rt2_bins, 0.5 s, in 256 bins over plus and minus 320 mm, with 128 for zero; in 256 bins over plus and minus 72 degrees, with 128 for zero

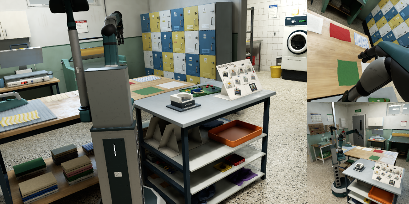R 565 24 499, 0 1 -100, 100 1 0, 96, tips 15 -12 123, 21 106 124, 4 106 125. Base. Camera -1531 -371 624, 95 8 -29, 5 -100 -8

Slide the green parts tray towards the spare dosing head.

0 128 128 128 128 128 128 0 128 128 128 128 128 128 128 128 128 132 128 126
